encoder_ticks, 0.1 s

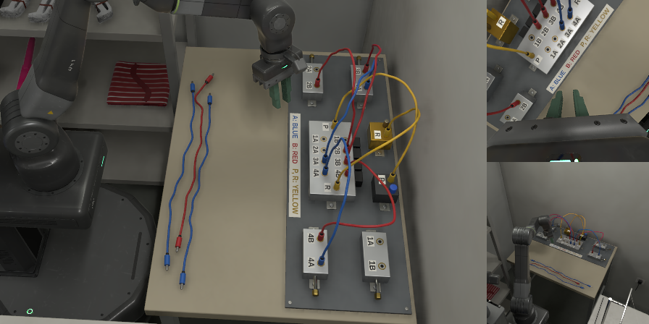R joints -20 37 72 -12 67 74, 629 97 910, 13 -16 -98, -76 -65 0, 20. Torso joints 329. Base. Camera 584 -811 1948, -3 57 -82, 100 5 0
1816,2474,2863,1909,2814,2890,20,329,0,0,2048

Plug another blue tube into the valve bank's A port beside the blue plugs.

1831,2466,2857,1995,2860,2899,20,329,0,0,2048
